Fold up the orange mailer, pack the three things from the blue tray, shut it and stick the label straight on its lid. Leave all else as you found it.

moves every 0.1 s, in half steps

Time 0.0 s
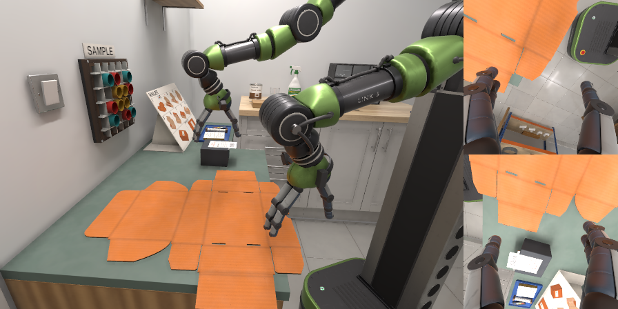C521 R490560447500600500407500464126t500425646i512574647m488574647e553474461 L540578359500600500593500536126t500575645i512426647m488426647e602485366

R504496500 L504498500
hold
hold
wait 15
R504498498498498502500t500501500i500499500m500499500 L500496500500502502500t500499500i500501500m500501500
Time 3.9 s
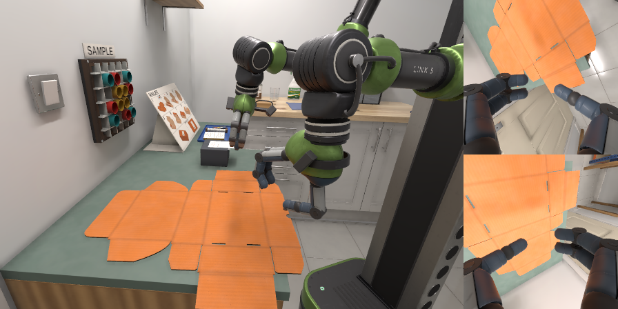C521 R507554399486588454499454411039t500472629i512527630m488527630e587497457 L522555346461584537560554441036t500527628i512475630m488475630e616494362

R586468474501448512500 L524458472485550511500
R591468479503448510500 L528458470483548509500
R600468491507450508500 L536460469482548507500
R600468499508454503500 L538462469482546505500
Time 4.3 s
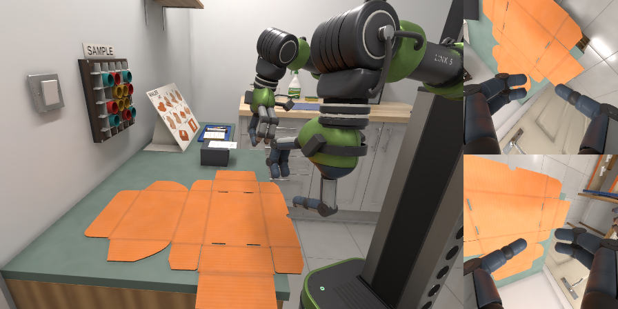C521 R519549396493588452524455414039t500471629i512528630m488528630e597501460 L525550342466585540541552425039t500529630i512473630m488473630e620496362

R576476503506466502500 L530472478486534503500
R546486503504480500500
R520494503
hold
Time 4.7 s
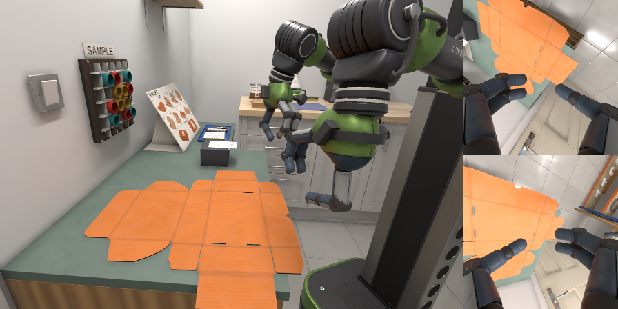C521 R530546396500589455539459418039t500471629i512528630m488528630e602503463 L530546338471587539526547415040t500529630i512473630m488473630e622497362

L502498500
hold
hold
hold
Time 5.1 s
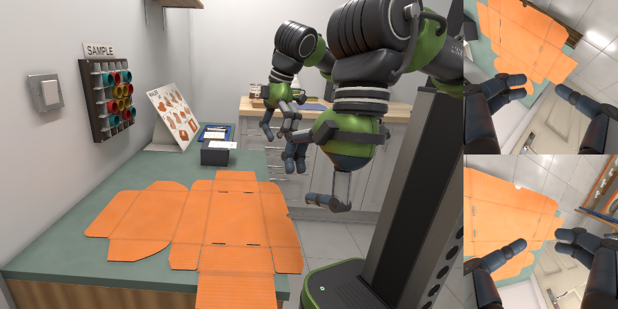C521 R530546396501589455540458418039t500471629i512528630m488528630e602503463 L530546338471587539526546415040t500529630i512473630m488473630e622497362

L504498504
R504498502 L504496504
hold
hold
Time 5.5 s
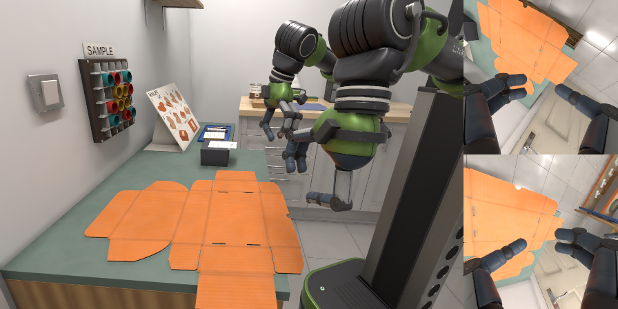C521 R531546396501589455540458418039t500471629i512528630m488528630e602503463 L530545338471587539526546415040t500529630i512473630m488473630e622497362

R502498502
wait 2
B501502498
B507509488
B516519472
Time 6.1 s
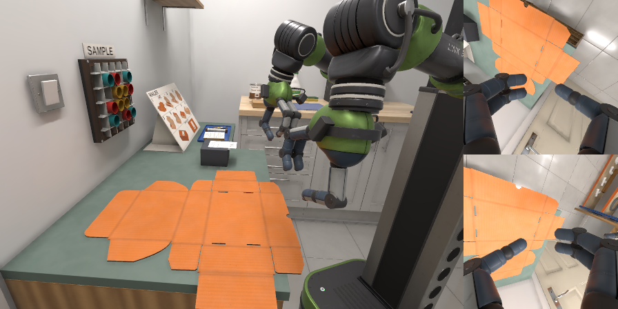C521 R529545397499589455538458417039t500471629i512528630m488528630e602503462 L527545340472588539524546414040t500529630i512473630m488473630e621497361

B526530456
B533538445
B538543438
B539545435
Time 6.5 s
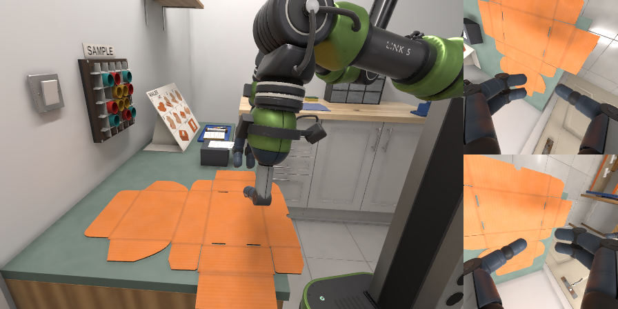C521 R516546398492589456523459412039t500471629i512528630m488528630e599503452 L504546341479587544509547412040t500529630i512473630m488473630e602497349

B538543437
B533538443
B527530454
B518521469
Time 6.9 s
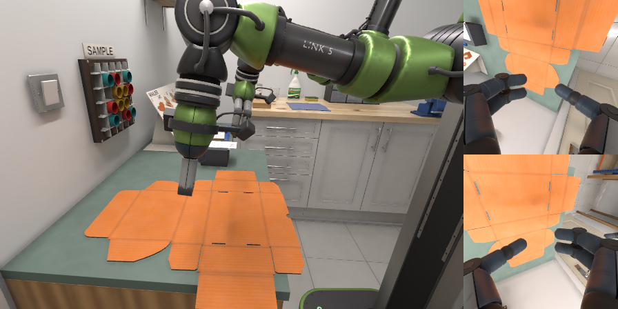C521 R504546402485589458509459409039t500471629i512528630m488528630e595503442 L483546348487587547495547412040t500529630i512473630m488473630e580497340

B508510485
L508496503
hold
hold
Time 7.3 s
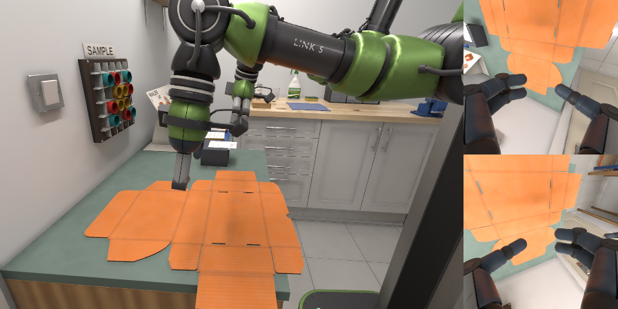C521 R504546404484589458508458409039t500471629i512528630m488528630e594503440 L483545350487587547494546412040t500529630i512473630m488473630e577498339

hold
hold
hold
hold
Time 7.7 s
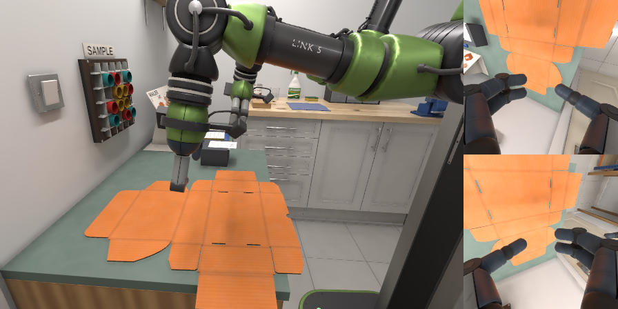C521 R503546403484589458507458409039t500471629i512528630m488528630e594503440 L482546349487587547494546412040t500529630i512473630m488473630e577497339

hold
hold
hold
hold
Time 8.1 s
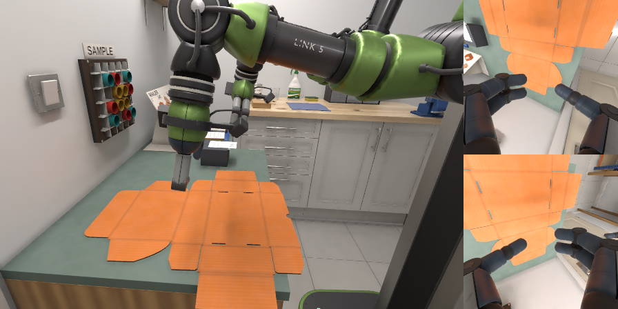C521 R504546403484589458508458409039t500471629i512528630m488528630e594503440 L483545349487587547494546412040t500529630i512473630m488473630e577497339

hold
hold
R502504500 L502504500
R504516500e498518500 L504516500e498516500
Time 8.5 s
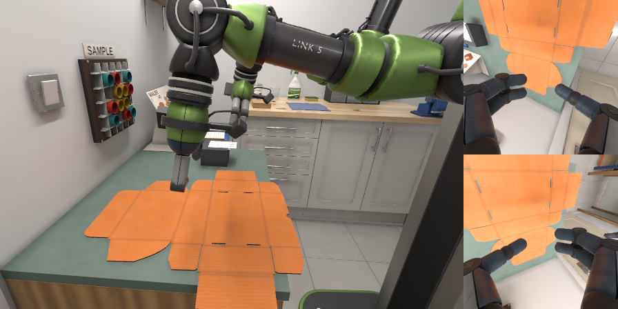C521 R503546403484589458507458409039t500471629i512528630m488528630e594503440 L482546349487587547494546412040t500529630i512473630m488473630e577497339

R504534502e498536500 L504532502e498534500
R504552502e498550500 L504550502e498550500
R502564502e498556500 L502564502e498554500
R500564500e498556500 L500566500e498556500
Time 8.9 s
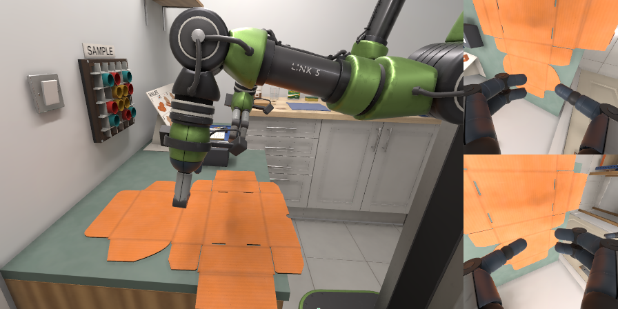C521 R504555403484589458508458409039t500471629i512528630m488528630e594510440 L482554349487587547494546412040t500529630i512473630m488473630e577504339

R500560500e498556500 L500562500e496556500
R502558500e498556500 L502558500e496556500
R504556500e498556500 L502554500e498556500
R504556502e498556500 L504554500e498556500
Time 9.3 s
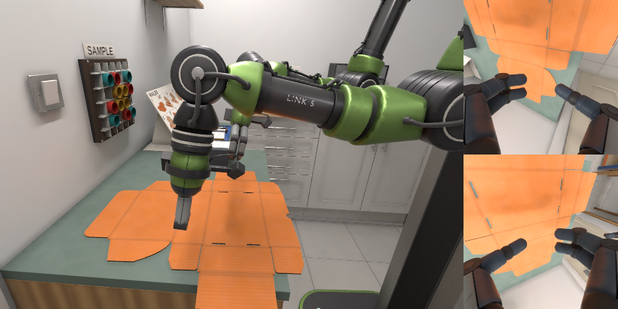C521 R503564403484589458508458409039t500471629i512528630m488528630e594519440 L482564349487587547494546412040t500529630i512473630m488473630e577513339

R502554502e496556498 L502552502e496556500
R502554502e496556498 L502554502e496556500
R502552500e496556498 L502552502e496556500
R502544500e496556498 L502544500e496556500
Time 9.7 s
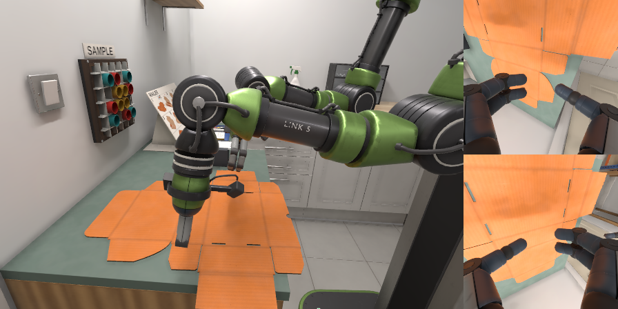C521 R503572403484589458507458409039t500471629i512528630m488528630e594528440 L482571349487587547494546412040t500529630i512473630m488473630e577522339

R502528500e496540498 L502528500e496540500
hold
hold
hold
hold
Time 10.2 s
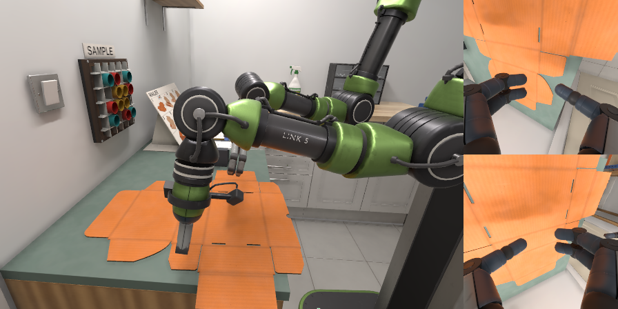C521 R503575403484589458508458409039t500471629i512528630m488528630e594533440 L482575349487587547494546412040t500529630i512473630m488473630e577527339

R502532506 L502518500502500500500
R503564512 L500538500
R505592514500502500500 L498554500504502500500
R505600512 L498558500504502500500
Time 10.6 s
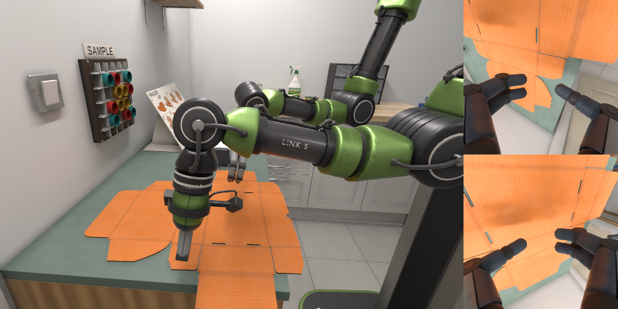C521 R503583404484589458507458409039t500471629i512528630m488528630e595533441 L482579349488587548494547412040t500529630i512473630m488473630e577527338

R505594508 L498560498504502500500
R504582506 L500558498
R504564504 L500554500
R504550502 L502548500502500502500
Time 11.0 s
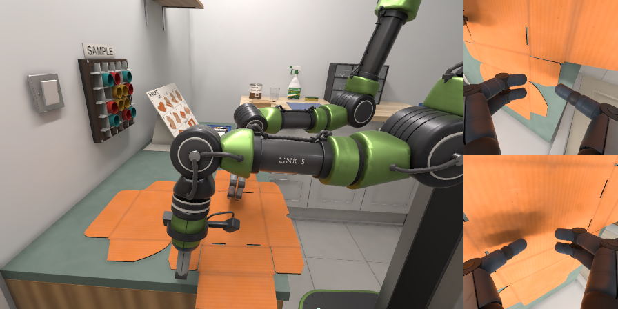C521 R504597405484589458507458409039t500471629i512528630m488528630e596533441 L482589349488586550493549413040t500529630i512473630m488473630e576526338

R502538502 L502542500
R502528500 L502536500
Rt500497502 L502524500
Rt500495504
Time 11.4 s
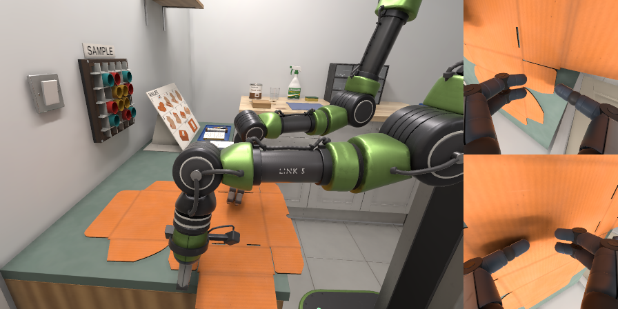C521 R504600406483589458507459409034t500476626i512528630m488528630e595533441 L482595349488586550493550414040t500529630i512473630m488473630e575526338

R504516496t500493505
Rt500491506
Rt500489507
Rt500488507
Rt500487508
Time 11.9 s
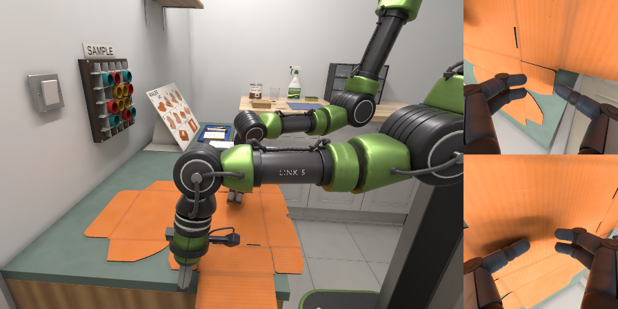C521 R503600406483590459507460409034t500476626i512528630m488528630e595533441 L482596349488586550493550414040t500529630i512473630m488473630e575526338

Rt500486508
Rt500485508 L498502500
Rt500484508 L496502498
Rt500483508
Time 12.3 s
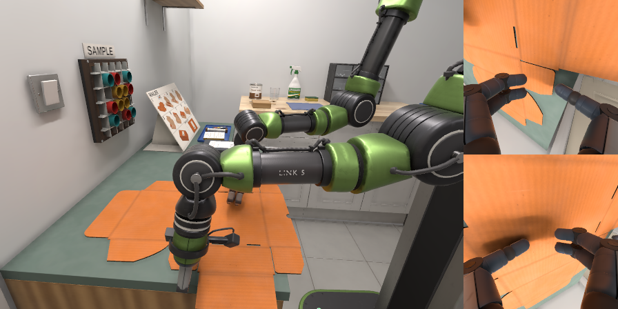C521 R504600406483590459507460409035t500475627i512528630m488528630e595533441 L482596349488586550493550414040t500529630i512473630m488473630e575526338

Rt500482508
Rt500481508 L498500500
Rt500480508
Rt500480508
Rt500480508
R504522498 L498504502
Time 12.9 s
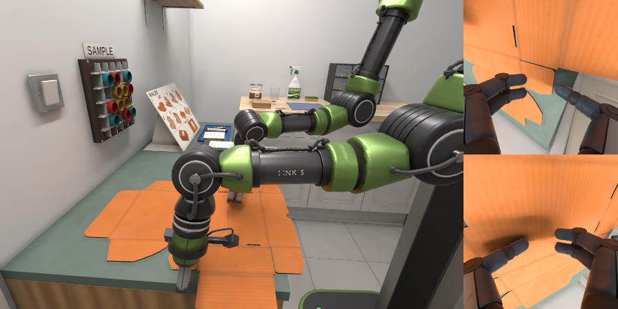C521 R504600406483590460507460409036t500474628i512528630m488528630e595533441 L481596349488586550493550414040t500529630i512473630m488473630e574526338

Rt500479507 L498514502
L500520502
Rt500479507 L500520502
Rt500479507 L500516504
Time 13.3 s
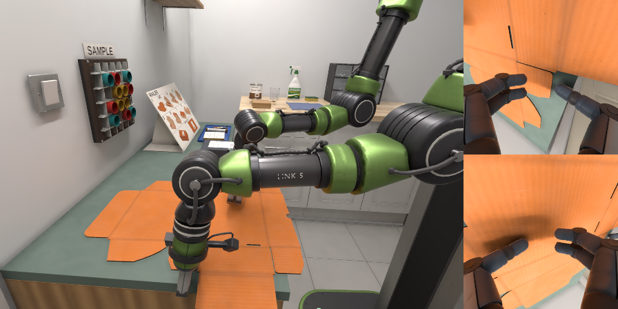C521 R504599405483590460507460409037t500474628i512528630m488528630e595533441 L481599349488586550493550414040t500529630i512473630m488473630e574525338

Rt500478507 L499510508
L499506512
L499504518
L500502522
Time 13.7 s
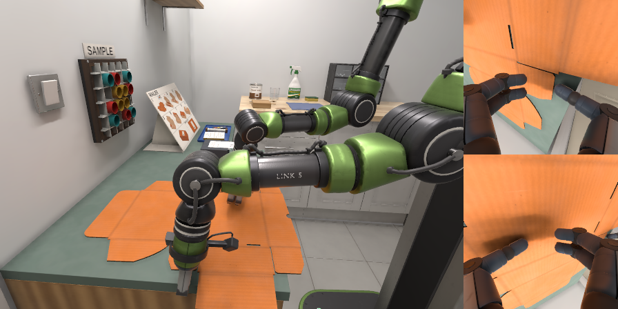C521 R504599405483590460507460408037t500473628i512528630m488528630e595533441 L481599351487586550493549413039t500528629i512473630m488473630e574525338

Rt500478506 L499502520
L501502516
Rt500477506 Lt500502501
hold
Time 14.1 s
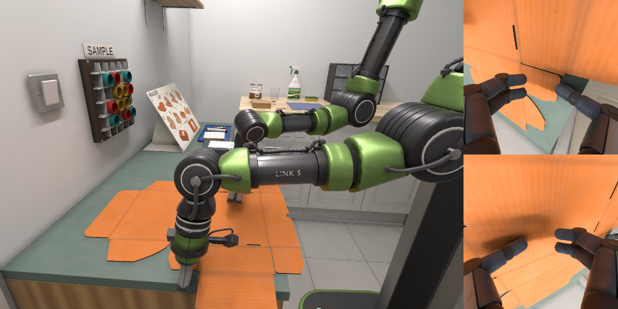C521 R504599405483590460507460408038t500472628i512528630m488528630e595533441 L481599352487586550493549413040t500529629i512473630m488473630e574525339

hold
hold
L500498506
L501490508t500500501
L501482508t500500501
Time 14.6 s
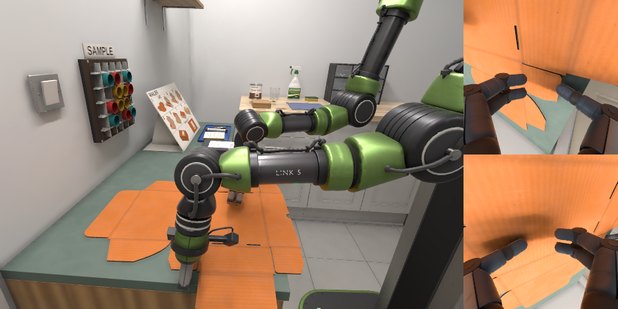C521 R504599405483590460507460408038t500472628i512528630m488528630e595533440 L481598353488586550493549413042t500531630i512473630m488473630e574525339

L499476508
L499470510t500498500
L499466514t500497499
L499464518t500496499
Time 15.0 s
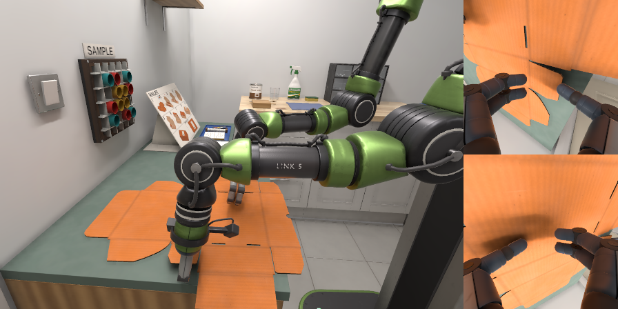C521 R504599405483590460507460408039t500472628i512528630m488528630e595533440 L481593354488586550493549413043t500532631i512473630m488473630e575526339

L500464522t500495499
L500464528
L500466532t500494498
L500470534
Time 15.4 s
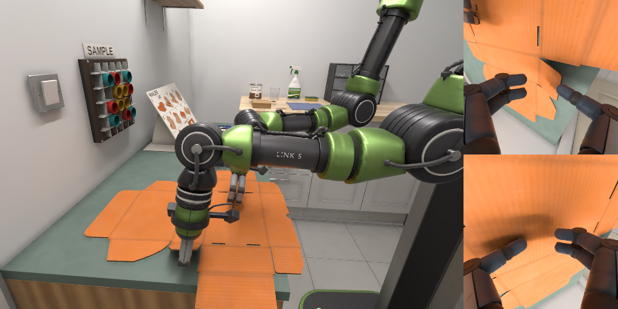C521 R504599405483590460507460408039t500472628i512528630m488528630e595533440 L481587356487586550493549413041t500530630i512473630m488473630e575526340

L501476536
Rt500479506 L501478538512502499500t500496499
L501478540522504498500t500497500
Rt500479507 L503480542532506498500
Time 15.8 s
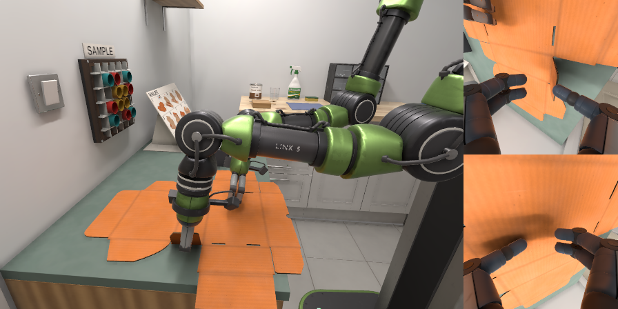C521 R504599405483590460507460408039t500472628i512528630m488528630e595533440 L481583362488583555492554416035t500525627i512473630m488473630e575526341

L503484540538506497500t500501502
Rt500480507 L503488542536506497500
L501496544526504498500t500504503
L502514552504500500500t500505503
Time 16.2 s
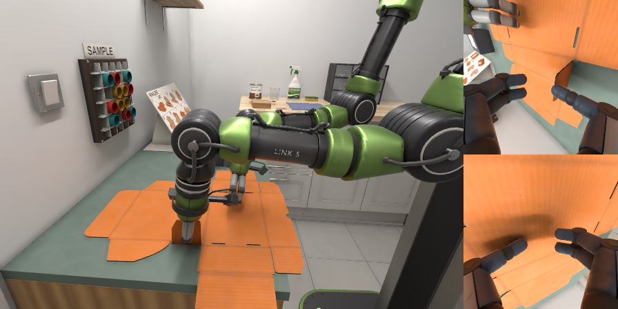C521 R504599405483590460507460408038t500472628i512528630m488528630e595533441 L481580367490573567490566426034t500524627i512473630m488473630e574526340

L502534560480496499500t500507503
L501548564464494501500t500509504
L501556564454494499500t500512505
L500556558454494499500t500512505
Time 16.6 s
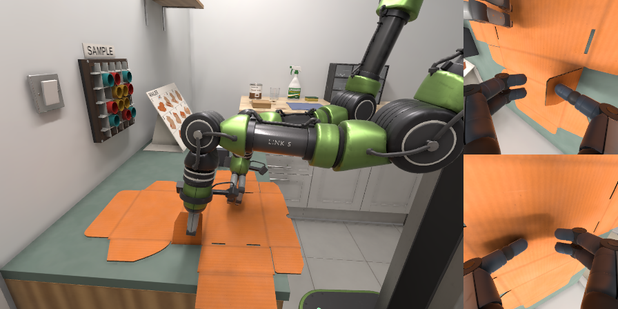C521 R504599405483590460507460409038t500473628i512528630m488528630e595533441 L482587377489584553492553415041t500531631i512472630m488472630e574525346

Rt500478506 L496546554454494501500t500506502
L499546548460494503500
L499548542468496502500t500501500
L498548534478496502500t500499499
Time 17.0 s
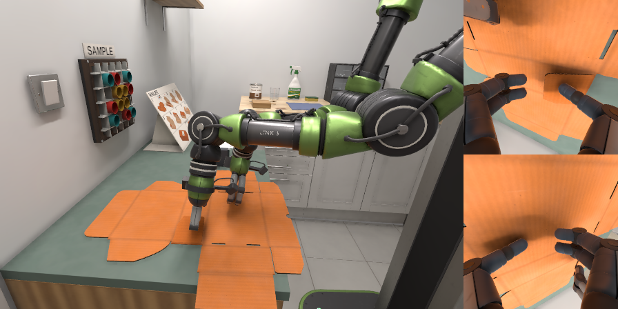C521 R504599405483590460507460408038t500472628i512528630m488528630e595533440 L481595384487593534495534406045t500535632i512472630m488472630e570522354

L498546526486498501500t500497499
L499534516t500497498
L501518512t500497499
L507478508508502499500t500497500
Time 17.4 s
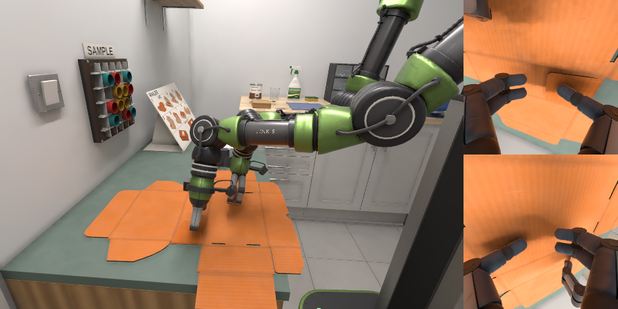C521 R504599405483590460507460408039t500472628i512528630m488528630e594533440 L481598386486595529495529404042t500531629i512472630m488472630e567519357

L510434503520502499500t500497501
L515396489528502498500
L526384470530504498500t500498501
L544408441526504498500t500499500
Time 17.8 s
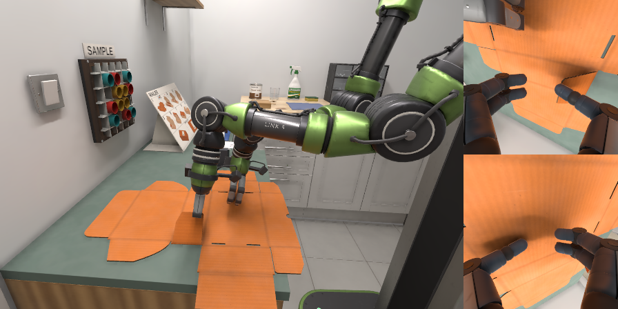C521 R504599405483590460507460409038t500472628i512528630m488528630e595533440 L484583384487590541494541409039t500528630i512472630m488472630e573524353

L560442413522504498500t500501500
Rt500479507 L577474400516504499500
L591494399512502499500t500501500
L606510412
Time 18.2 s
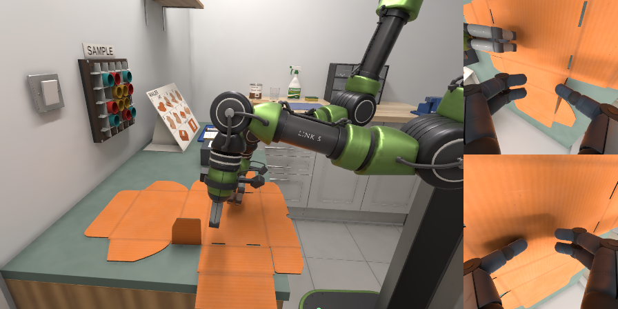C521 R504599405483590460507460409038t500472628i512528630m488528630e595533441 L496579369488586549493549413040t500529630i512472630m488472630e586531344

L617520425
L624528435
L624530439
L624530441
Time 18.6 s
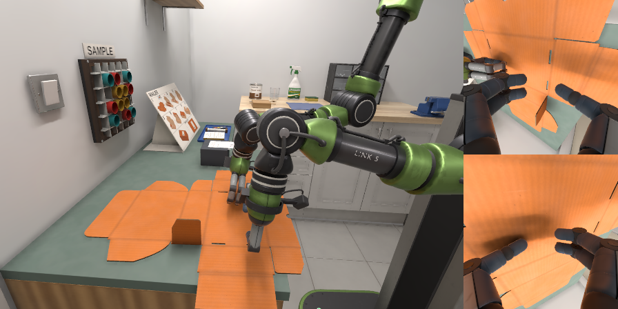C521 R504599405483590460507460409038t500472628i512528630m488528630e595533441 L515583359488586550493550413040t500529630i512472630m488472630e606536340

L622532443
L616544446
L605556452
L574562467
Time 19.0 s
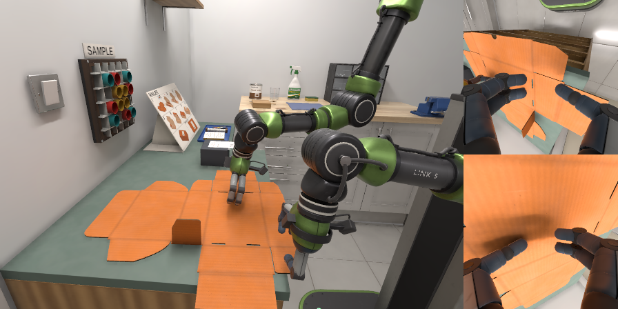C521 R504599405483590460507460409038t500472628i512528630m488528630e595533441 L534589350488586550493550414040t500529630i512472630m488472630e626536339

L543560481
L518542493
hold
L498510502
